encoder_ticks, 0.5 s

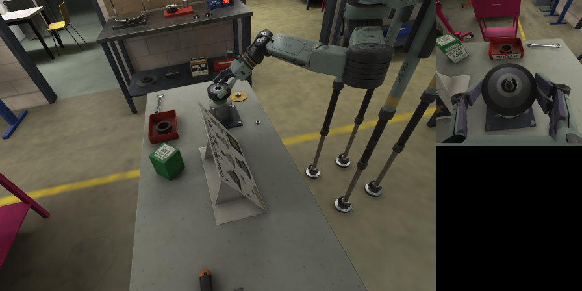R joints -52 98 90 135 135 69 -80, 735 -145 154, 75 -21 -63, -27 -96 0, 93. Torso joints 618. Base. Camera 984 651 638, -18 -70 -69, -93 35 -11
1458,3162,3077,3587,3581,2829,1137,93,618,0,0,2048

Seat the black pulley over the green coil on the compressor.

1457,3165,3073,3586,3576,2830,1140,108,618,0,0,2048
